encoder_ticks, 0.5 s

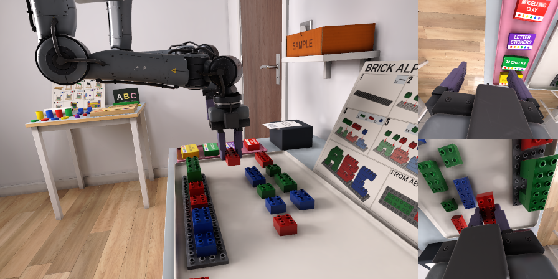R joints -8 0 -18 95 38 -86 63, 364 -178 832, 0 0 -100, -99 -12 0, 30. L joints -15 6 -21 110 3 -94 19, 319 140 881, 0 0 -100, 0 -100 0, 94. Torso joints 587. Base. Camera 323 -821 1062, -2 96 -28, 100 0 -7
1956,2051,1847,3130,2480,1065,2761,30,1879,2116,1810,3300,2082,978,2261,94,587,0,0,2048

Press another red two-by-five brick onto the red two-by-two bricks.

1830,2060,2018,3291,2444,1024,2629,16,1879,2117,1810,3300,2082,978,2262,94,587,0,0,2048
